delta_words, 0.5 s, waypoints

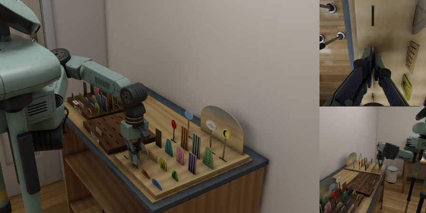R -82 720 1121, 0 100 0, 83 0 55, 3. Base. Camera 784, 0 42 91, 100 -1 0

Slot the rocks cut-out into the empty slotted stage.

R up 5 tipaway 0 close 3
